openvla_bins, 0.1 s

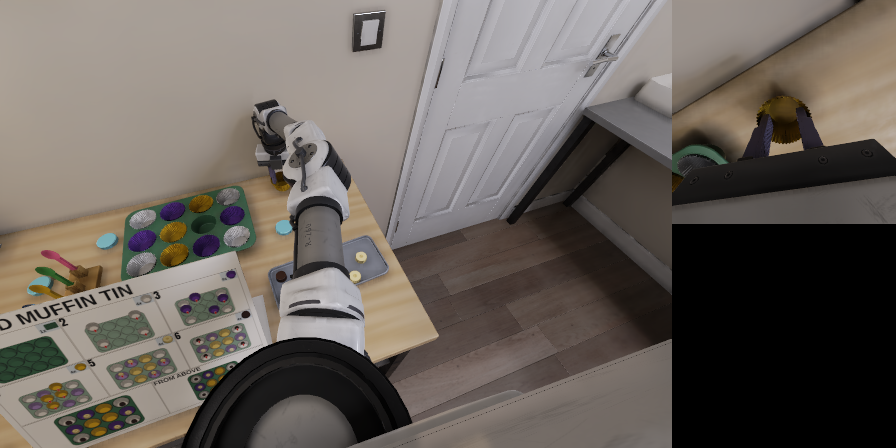R -175 -145 913, -1 61 79, 100 -6 5, 34. Base. Head -16 52. Camera 669, 0 -61 -79

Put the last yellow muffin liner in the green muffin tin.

128 123 121 128 128 128 82 128 128 128 128 128
